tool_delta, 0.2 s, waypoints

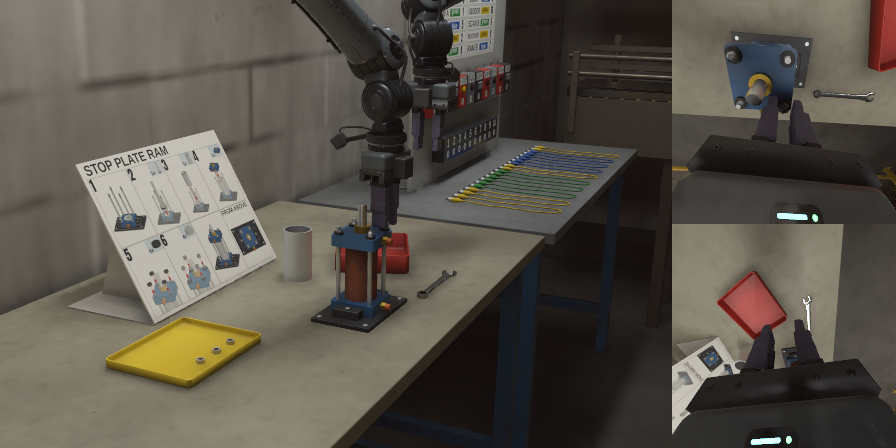R 187 309 1748, 0 100 0, 89 0 -45, 30. L 88 396 1485, 0 100 0, 55 0 84, 20. Base. Camera 564, 0 26 96, 100 -1 0

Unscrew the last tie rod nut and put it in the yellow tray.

R500500500 L499500501500500554500 B500500500
